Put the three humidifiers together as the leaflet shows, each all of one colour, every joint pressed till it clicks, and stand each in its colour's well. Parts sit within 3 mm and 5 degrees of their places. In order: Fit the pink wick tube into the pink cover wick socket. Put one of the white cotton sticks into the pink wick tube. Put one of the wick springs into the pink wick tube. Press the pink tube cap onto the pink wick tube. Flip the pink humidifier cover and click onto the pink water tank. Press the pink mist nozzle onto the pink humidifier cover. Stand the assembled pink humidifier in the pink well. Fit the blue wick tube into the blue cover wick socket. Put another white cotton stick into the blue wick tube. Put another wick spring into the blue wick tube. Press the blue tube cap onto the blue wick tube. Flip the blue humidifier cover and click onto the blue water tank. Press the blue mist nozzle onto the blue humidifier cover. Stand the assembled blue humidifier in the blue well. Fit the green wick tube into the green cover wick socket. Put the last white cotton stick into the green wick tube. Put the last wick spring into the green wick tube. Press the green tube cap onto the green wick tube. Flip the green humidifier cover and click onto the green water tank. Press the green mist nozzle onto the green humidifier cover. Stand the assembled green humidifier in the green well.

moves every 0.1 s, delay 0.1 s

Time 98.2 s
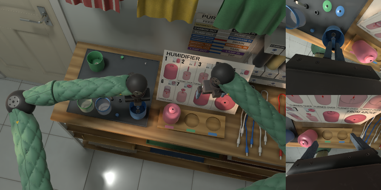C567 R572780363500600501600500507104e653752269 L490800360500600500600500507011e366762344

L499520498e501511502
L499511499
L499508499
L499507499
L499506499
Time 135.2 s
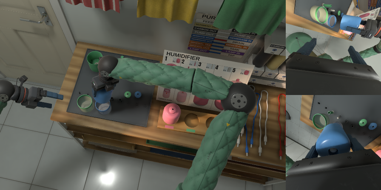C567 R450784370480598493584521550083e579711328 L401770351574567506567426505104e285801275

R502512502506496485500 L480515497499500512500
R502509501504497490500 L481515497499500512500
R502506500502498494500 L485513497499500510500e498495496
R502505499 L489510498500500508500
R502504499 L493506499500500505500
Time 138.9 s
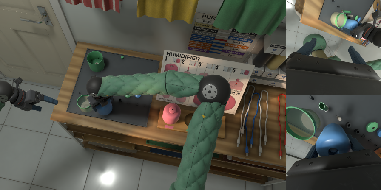C567 R446816366500600500583500556083e559711336 L390779350557582504582442506104e283797270

hold
hold
R501498499500500500516
hold
hold
hold
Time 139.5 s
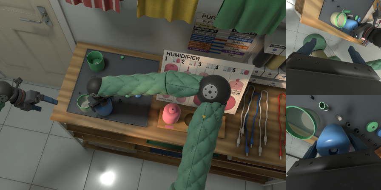C567 R446815365500600500583500556099e559711336 L390779350557582504582442506104e283797270

R501492500
R501479500e499496497
R505466501e505491493
R513458503500497500500e513492491
R525462509500495500500e523498491
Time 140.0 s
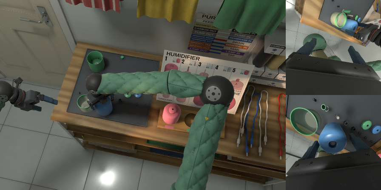C567 R447806366500600500582500557099e561708333 L390779350558582504581442506104e283797270

R538475516500494500500e531507493 L502499499
R547488521500494500500e536513495
R550496522500493500500e537516496
R549502520500493500500e534518497
R548506520500493500500e532520497
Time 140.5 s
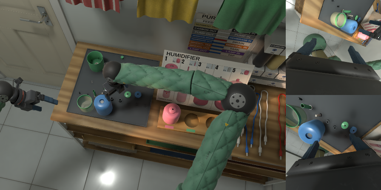C567 R468797375500600500575500566099e579710327 L391779350557582504582442506104e283797270

R547514520500493500500e534532502
R544523519500494500500e533543507
R534533514500494499500
R521541508501495499500
R508537502501497500500
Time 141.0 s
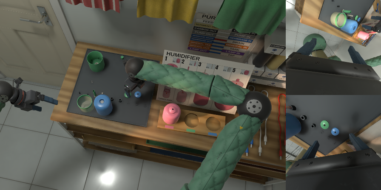C567 R489809384500600499567500574099e597725326 L391779350557582504582442506104e283797270

R503526500500499500500
R502513499e494507508
R501505499
R501500499
hold
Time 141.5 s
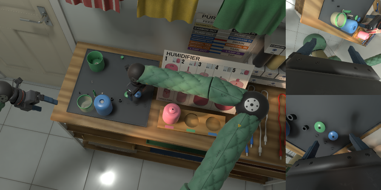C567 R490819385500600500566500575099e598730329 L390779350557582504582442506104e283797270

hold
hold
R501508499500500500460
R501517499501500500460
R501518499500500500460
R501512499
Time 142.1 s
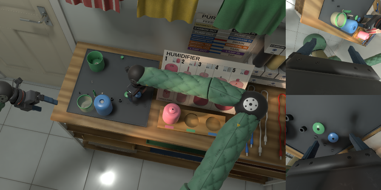C567 R490824385500600500566500575099e598732330 L390779350557582504582442506104e283797270

R501506498
R501502498501500500462
hold
hold
hold
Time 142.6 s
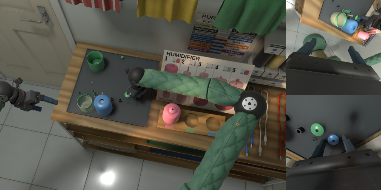C567 R490827385500600500566500575056e598734331 L390779350557582504582442506104e283797270

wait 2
R500499499500500500460
R500499499500500500460
R501498499500500500460
R501498500500500501460
R501499499500500501490
R501499499500500500490
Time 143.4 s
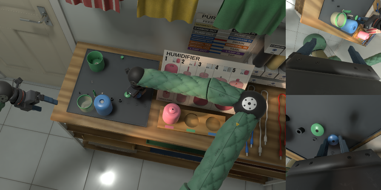C567 R490827385500600500566500575034e598734331 L390779350557582504582442506104e283797270

R501495499500500500490e494498503
R501487499
R497474497
R490460494e492486498
R480454490e483480500
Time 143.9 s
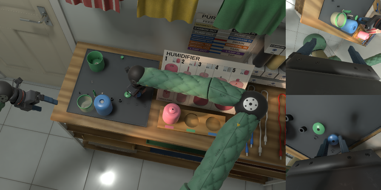C567 R489822384500600500566500575034e598731330 L390779350557582504582442506104e283797270

R470456486e475479504
R461463482e469481508
R457470480e465483510
R455476479e462485511
R454479478e460486511
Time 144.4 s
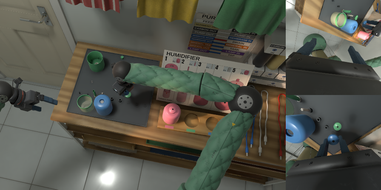C567 R472802377500600500566500575034e587719330 L390779350557582504582442506104e283797270

R452482477e457488512
R452485477e457489511
R462491481e464494510
R477498488
R492504495
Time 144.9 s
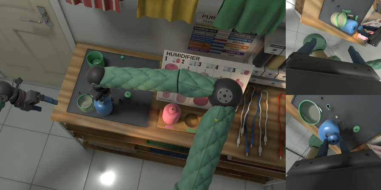C567 R448794366500600500566500575034e568711333 L390779350557582504582442506104e283797270

R499504498
hold
hold
hold
R501499499
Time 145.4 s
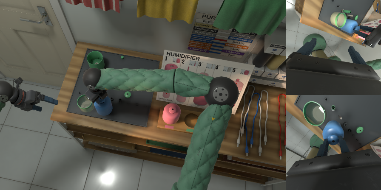C567 R446796365500600500566500575034e566712334 L390779350557582504582442506104e283797270

hold
R502500500
hold
hold
hold
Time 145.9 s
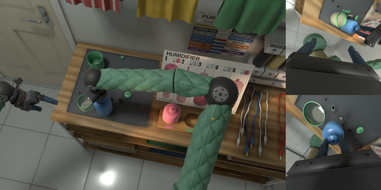C567 R446796366500600500566500575034e566712334 L390779350557582504582442506104e283797270

R501504498
R502508498
R502509498
R501507499
R501506499
R501507499e494505505
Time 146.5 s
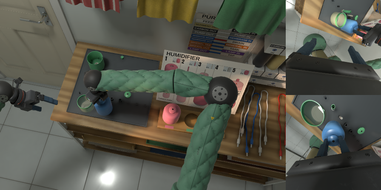C567 R446799365500600500566500575034e566714335 L390779350557582504582442506104e283797270

R501509499e494505505
R501509499
R501503499
R502499499
R502498499
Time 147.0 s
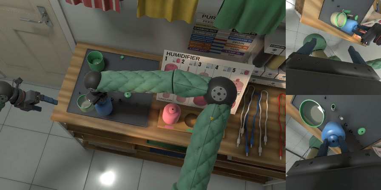C567 R446801365500600500566500575034e565714336 L390779350557582504582442506104e283797270

hold
hold
R501498498500500500540
R501498499500500500540
R501498499500500500540
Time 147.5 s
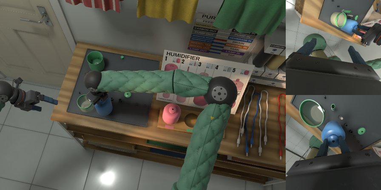C567 R446801365500600500566500575034e566714336 L390779350557582504582442506104e283797270

R501499499500500500540
R501499499500500500532
hold
R501500499
R501508499
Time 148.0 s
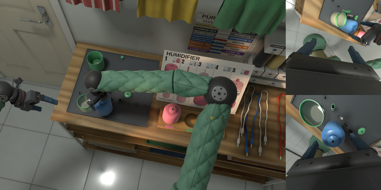C567 R446801365500600500566500575104e565714336 L390779350557582504582442506104e283797270

R500517500e493510509
R500524500e491512510
R501525499e492514511
R502519499e494512509
R501509499
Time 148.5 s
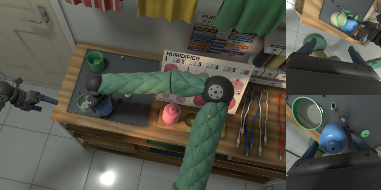C567 R446810365500600500566500575104e564717338 L390779350557582504582442506104e283797270

R501503499
R501501499
hold
hold
hold
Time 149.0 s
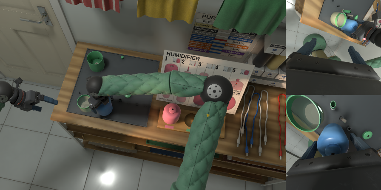C567 R446813365500600500566500575104e563718339 L390779350557582504582442506104e283797270

R501498499500500500460
R501498499500500500460
R501499499500500500460
R501499499500500500460
R501499499500500500490
R501499499500500500490
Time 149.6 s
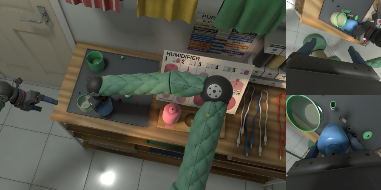C567 R446813366500600500566500575085e563718339 L390779350557582504582442506104e283797270

R501495499500500500490
R501487499
R507474502500501500500
R517462506500504500500e514490490
R530460511500506500500e524490485
R542468515500508500500e531496485
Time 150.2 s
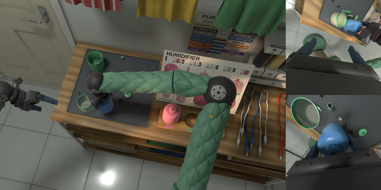C567 R449804367500600500568500574085e567715336 L390779350558582504581442506104e283797270

R551477518500509500500e538503485
R554482518500508500500e539504484
R555486515500508500500e538506484
R557487513500509500500e539507482
R558488509500509500500e538508480
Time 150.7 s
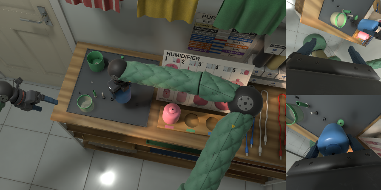C567 R474793375500600500577501563085e588714325 L390779350557582504582442506104e283797270

R557489507500508499500e537509479
R558489504500508499500e536510478
R558489501500508500500e537511476
R558489498500508500500e537513474
R558489495500509499500e535514474
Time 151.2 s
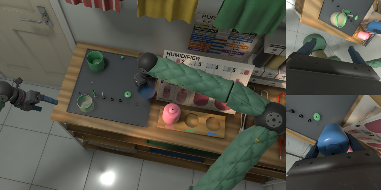C567 R501788379500600500586501552085e611718311 L390779350558582504581442506104e283797270

R558489492500509499500e535515472
R557489489500508500500
R557489485500508500500e538532473
R556489482500508499500
R557490480500509499500
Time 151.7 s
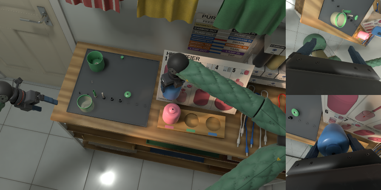C567 R533783374499600500593501537085e632729294 L390779350558582504581442506104e283797270

R554491478500509500500
R553494474500509500500e529529464
R552499472500508499500e527530463
R549507471500508499500e525535464
R545517471499508499500e524541465
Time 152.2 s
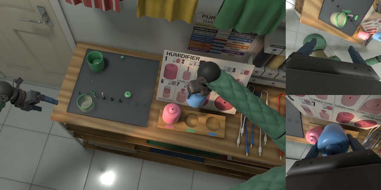C567 R561780363499600501598500522085e649746273 L391779350557582504582442506104e283797270

R537529475499509500500e519540470
R525539482500508500500
R513539489500506499500
R504531495
R500521498
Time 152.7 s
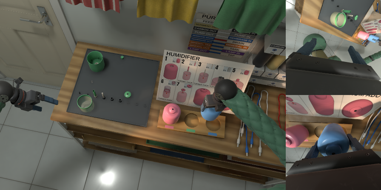C567 R578796352500600500600500508085e659766258 L391779350557582504582443506104e283797270

R499512499
R499506498
R499503499
R499501499
R499500499
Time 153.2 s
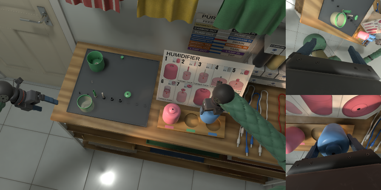C567 R578804352500600500600500508085e659769257 L391779350557582504582443506104e283797270

hold
hold
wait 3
R498497498
hold
hold
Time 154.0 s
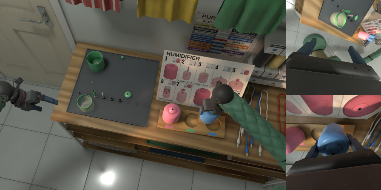C567 R578804351500600500600500508085e659769257 L391779350557582504582443506104e283797270

hold
R509501490
R519504482
R522510480
R517513484
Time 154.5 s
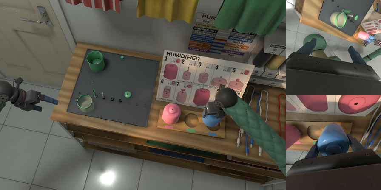C567 R581805348500600500600500508085e661775252 L391779350557582504582442506104e283797270

R509512491
R502508497
R499507499
R499507499
hold
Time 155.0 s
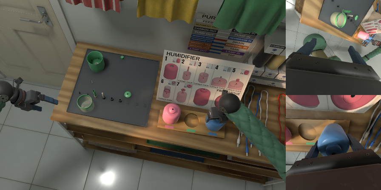C567 R586812344500600500600500508085e662782247 L391779350557582504582442506104e283797270

hold
hold
R499499499500501500519 L499499499500500500460
L499499499500500500460
R500499499500500500500 L500499499500500500460
L500499499500500500460
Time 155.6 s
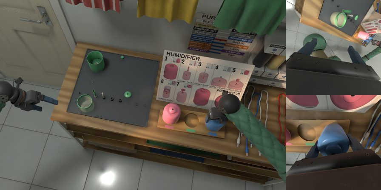C567 R586813344500600500600500507085e662782246 L391779350557582504582443506090e283797270

L499498499500500500461
R499498499
hold
hold
L501500500
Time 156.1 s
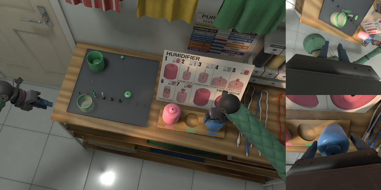C567 R586813344500600500600500507104e662782246 L391779350557582504582443506030e283797270

R499493499 L509504506500500503500
R499486499 L518510513500500507500
R500477499 L528515521500500512500
R500471500 L534518525499500514500
R500468503 L537518527499500515500
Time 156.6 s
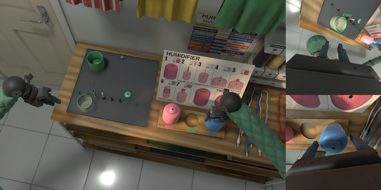C567 R586806344500600500600500507104e662781247 L400784357547588503588453506030e289798281

R499468508 L536519527499500515500e539494556
R498470513 L536519527499500515500e539492552
R497472518 L536518527500500515500e538482547
R497474521 L536519527500500515500
R497474523 L535519528500500515500
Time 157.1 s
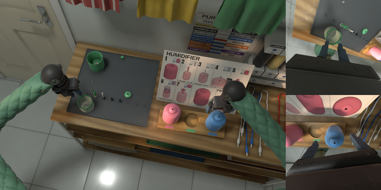C567 R586792351500600500600500507104e660772254 L419795372521598501597479507030e307793308

R497477523 L533521526499500514500
R496476523 L530520523500500513500
R497481518e494486516 L518517514500500509500e517450513
R498487511e493487514 L506511505
R498491504e496492509 L499504500
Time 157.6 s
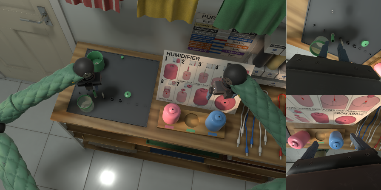C567 R585782363500600500600500507104e656761263 L433805383500600500600500507030e326785326

hold
L498501500500500500500
hold
hold
hold
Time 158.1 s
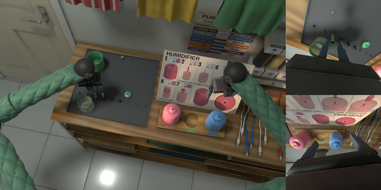C567 R585781364500600500600500507104e656760265 L433807383500600499600500507030e325777325

hold
hold
hold
L497499498
hold
hold
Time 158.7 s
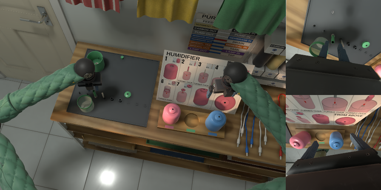C567 R585781364500600500600500507104e656760265 L433807383500600500600500507030e324777324

hold
L499511500
L499523500
L499526499
L499518499
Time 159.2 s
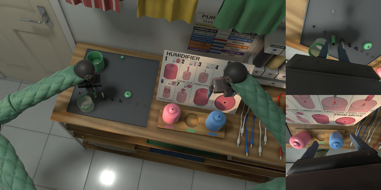C567 R585781363500600500600500507104e656760265 L433811383500600500600500507030e324780324

L499509499
L500504498
hold
hold
hold
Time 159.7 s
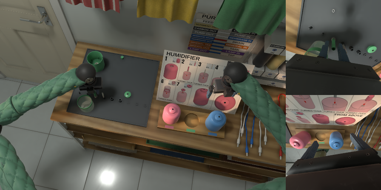C567 R585781364500600500600500507104e656760265 L433817383500600500600500507030e323783324

R499498499 L499498499501500500470
hold
hold
hold
hold
hold
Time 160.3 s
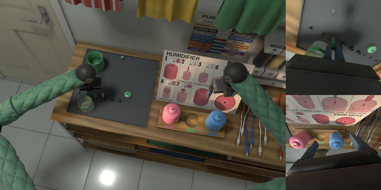C567 R585781364500600500600500507104e656760265 L433817383500600500600500507011e323783324

L499495499
L499489499
L500476500
L500461501e508479505
L499454509e508462503
L498455523e515462507
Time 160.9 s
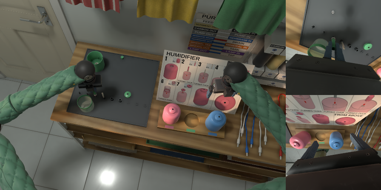C567 R585781364500600500600500507104e656760265 L433808384500600500600500507011e324778324

L498465537e522476513
L498474546
L498482550500500500500e528483516
L497485552e530477515
L497486551e532482516
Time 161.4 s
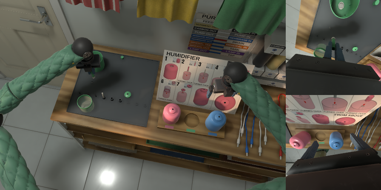C567 R585781364500600500600500507104e656760265 L433792403500600499600500507011e333764329

L498488549e534493518
L498492543e533499518
L498496533e528500515
L498501520
L498504510
